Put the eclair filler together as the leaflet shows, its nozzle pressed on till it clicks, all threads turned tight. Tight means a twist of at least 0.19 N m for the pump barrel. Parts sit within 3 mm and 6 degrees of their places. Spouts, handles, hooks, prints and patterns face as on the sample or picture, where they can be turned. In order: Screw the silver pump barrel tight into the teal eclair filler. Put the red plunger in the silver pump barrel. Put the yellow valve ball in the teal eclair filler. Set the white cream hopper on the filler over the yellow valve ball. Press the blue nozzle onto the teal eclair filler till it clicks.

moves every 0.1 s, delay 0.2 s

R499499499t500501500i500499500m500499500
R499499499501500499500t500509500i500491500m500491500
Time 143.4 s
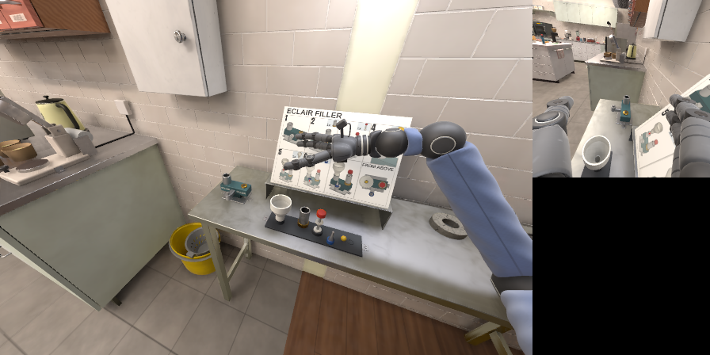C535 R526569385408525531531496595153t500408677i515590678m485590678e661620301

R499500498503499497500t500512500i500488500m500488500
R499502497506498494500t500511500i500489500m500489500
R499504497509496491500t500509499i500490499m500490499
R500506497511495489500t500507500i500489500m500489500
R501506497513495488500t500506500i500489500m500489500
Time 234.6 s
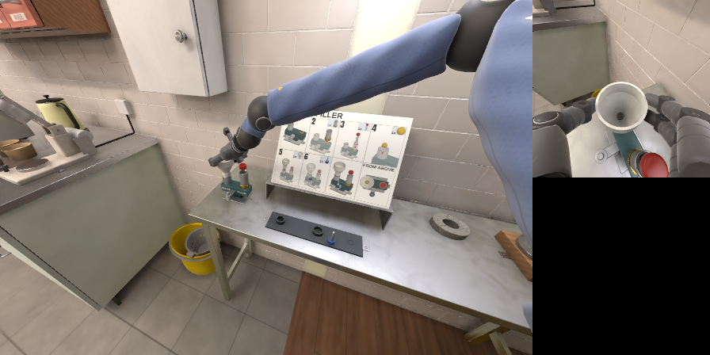C535 R456597420452565559578500563071t500453676i515546678m485546678e593493345

R499500499t500521497i500484498m500484498
Rt500507500i500494500m500494500
Rt500499500i500501500m500501500
Rt500498500i500502500m500502500
Rt500497500i500503500m500503500
Rt500497500i500504500m500504500
Rt500491500i500509500m500508500
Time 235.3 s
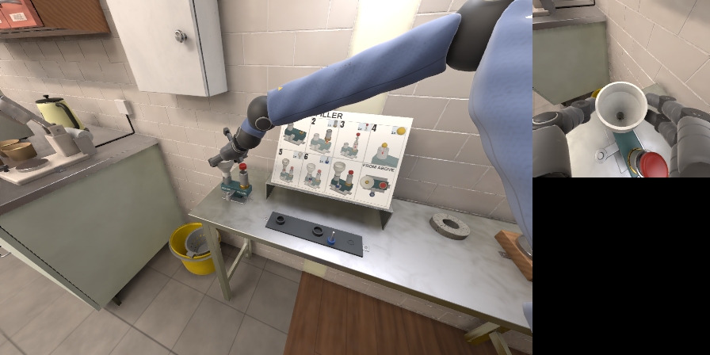C535 R456598419452565559578500563076t500450676i515548678m485548678e593493345

Rt500493500i500507500
Rt500495500
Rm500502500
hold
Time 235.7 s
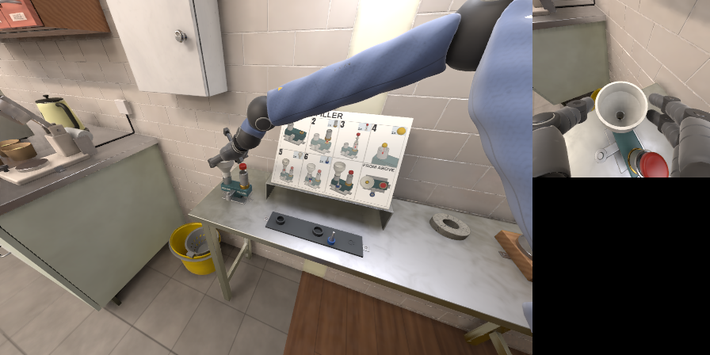C535 R456598419452565559578500563090t500443676i515555678m485555678e593493345

hold
R502494496
R505488491
R510479484
R514473479t500505500i500496500m500496500
R519474477498500500500t500512500i500488500m500488500
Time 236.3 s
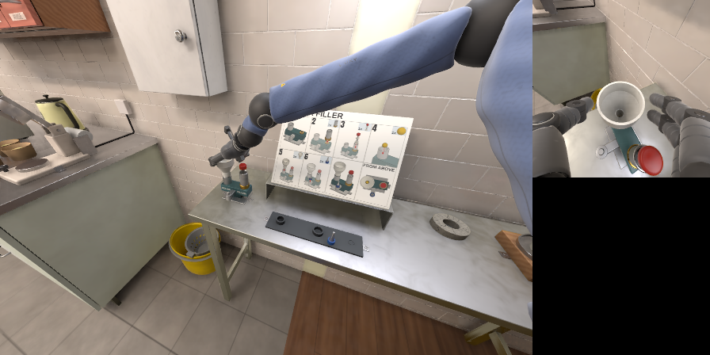C535 R458595417452565559578500563091t500442676i515556678m485556678e594491343

R523483476496501499500t500512500i500488500m500488500e523485481
R530497476492504498500t500512500i500488500m500488500e522489483
R535508475489506498500t500512500i500488500m500488500e524495486
R539514474487506498500t500512500i500488500m500488500e526499487
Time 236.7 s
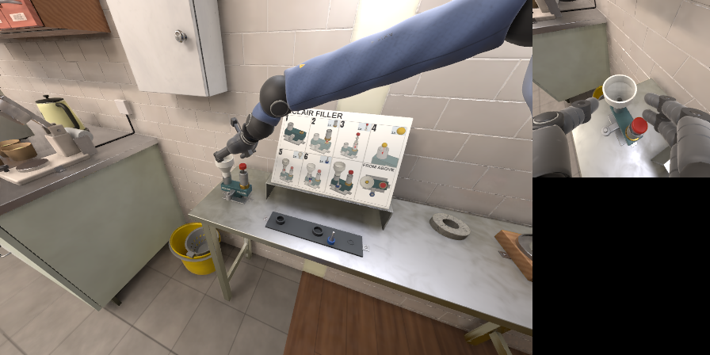C535 R468586408453567558579502562071t500453676i515546678m485546678e603484336

R541517473487506497500t500512500i500488500m500488500e526500487
R541517473487507497500t500507500i500493500m500493500e524500487
R541516473487508496500t500506499i500495499m500495499
R540515473487508496500t500503500i500497500m500497500
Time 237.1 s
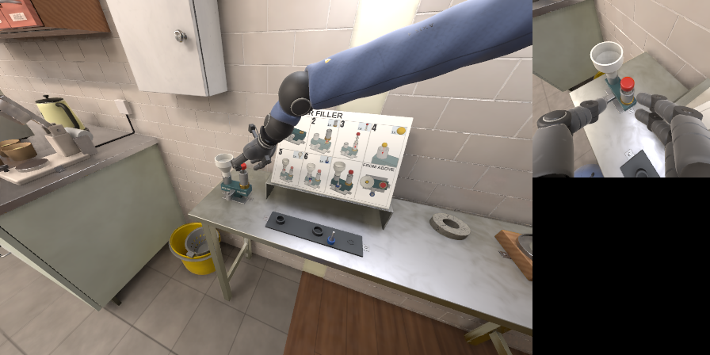C535 R485592397460578549584510553044t500467677i515533678m485533678e614482329

R540516473487507496500t500505499i500496499m500496499
R541517473488508496500t500513496i500490498m500490498e521501487
R541517473488508495500t500501500i500499500m500499500e518500487
R540516473488508495500t500507498i500494499m500494499e518501488
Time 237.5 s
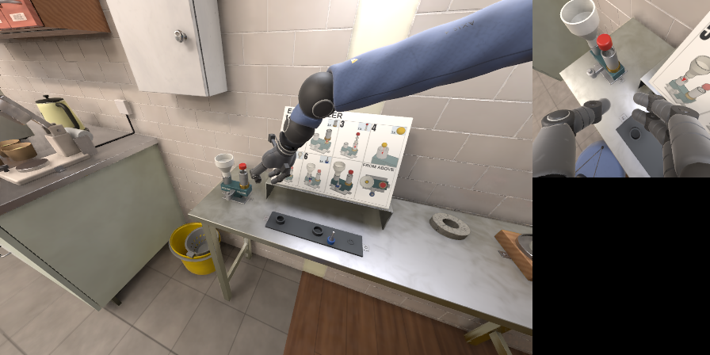C535 R503599386469587538590514541034t500472676i515528677m485529677e624482324

R541516473488508495500t500494503i500503502m500502502e519503488
R541516473488509494500t500496502i500502501e517503489
R541517473488509494500e516504490
R541517473489509494500m500501500e516504490
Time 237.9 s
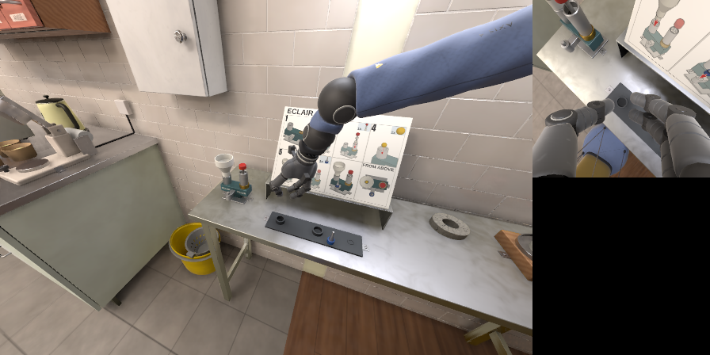C535 R521606374478594527595514528027t500476675i515525677m485525677e632482318

R540516473489509494500e515504490
R541516473489509493500e513505492
R540516474490509493500e513505492
R538515475491508493500e512505493
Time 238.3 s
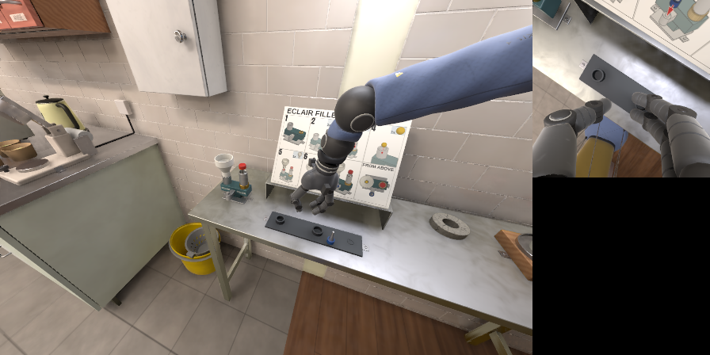C535 R539614363488598514599510513032t500472677i515527678m485526678e639483313

R535514477491507493500e515514497
R525510482493506495500e517522501
R515507489496504496500e512518503
R507503495e504508502
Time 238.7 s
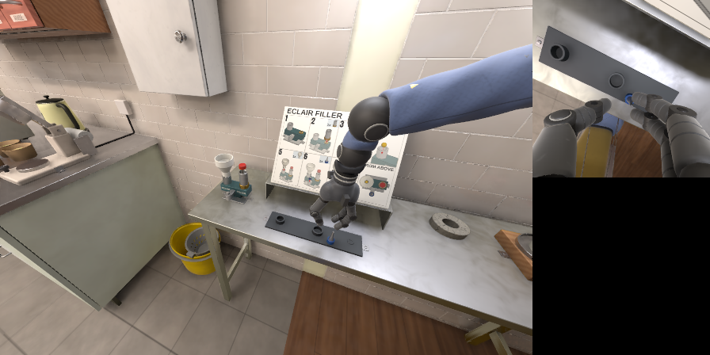C535 R555620353497600502600503501032t500472677i515527678m485526678e646486309

hold
R499499498499500499500
R499499499
hold
